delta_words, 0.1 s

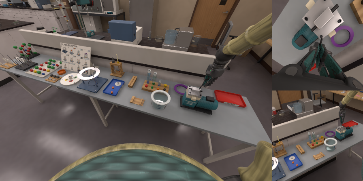R 525 486 543, 7 100 1, -22 1 98, 4. Base. Head 0 46. Camera 695, 0 72 70, 100 0 0

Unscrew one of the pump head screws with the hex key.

R left 8 down 2 away 16 ccw 28 tipleft 1 close 4 B500500500
